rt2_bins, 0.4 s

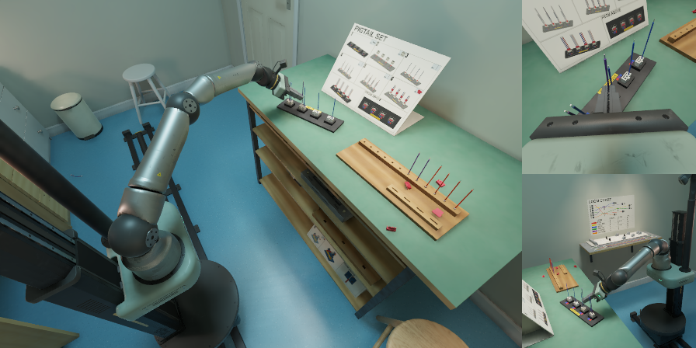R 784 307 84, 71 -41 -57, -50 -87 0, 2. Base. Camera 224 -435 697, 26 58 -77, 87 -49 -8

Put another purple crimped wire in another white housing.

0 129 127 127 130 130 128 255 128 128 128
